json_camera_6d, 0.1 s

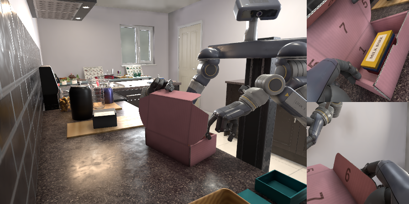R 31 -23 750, -13 37 -92, 68 -65 -35, 64, tips 16 9 124, 23 90 125, 6 86 125, -10 41 60, -21 40 54. L 233 121 678, -16 97 21, 99 15 8, 63, tips 15 -8 124, 24 -87 126, 6 -85 126, -10 -40 66, -21 -39 59. Base. Camera 350, -2 -98 -22
{"right": {"position": [0.031, -0.023, 0.750], "rotation": [0.725, 0.668, 0.168, 0.676, -0.646, -0.354], "gripper": 0.064, "thumb": [0.016, 0.009, 0.124], "index": [0.023, 0.090, 0.125], "middle": [0.006, 0.086, 0.125], "ring": [-0.010, 0.041, 0.060], "little": [-0.021, 0.040, 0.054]}, "left": {"position": [0.233, 0.121, 0.678], "rotation": [-0.047, -0.216, 0.975, 0.986, 0.148, 0.080], "gripper": 0.063, "thumb": [0.015, -0.008, 0.124], "index": [0.024, -0.087, 0.126], "middle": [0.006, -0.085, 0.126], "ring": [-0.010, -0.040, 0.066], "little": [-0.021, -0.039, 0.059]}, "base": [0.000, 0.000, 0.000]}

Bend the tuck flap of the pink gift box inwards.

{"right": {"position": [0.033, -0.001, 0.754], "rotation": [0.802, 0.555, 0.220, 0.590, -0.681, -0.434], "gripper": 0.066, "thumb": [0.015, 0.006, 0.125], "index": [0.024, 0.087, 0.125], "middle": [0.006, 0.086, 0.125], "ring": [-0.010, 0.041, 0.063], "little": [-0.021, 0.039, 0.056]}, "left": {"position": [0.233, 0.124, 0.679], "rotation": [-0.046, -0.216, 0.975, 0.987, 0.137, 0.077], "gripper": 0.061, "thumb": [0.014, -0.008, 0.124], "index": [0.023, -0.082, 0.126], "middle": [0.007, -0.086, 0.126], "ring": [-0.010, -0.040, 0.066], "little": [-0.021, -0.039, 0.059]}, "base": [0.000, 0.000, 0.000]}
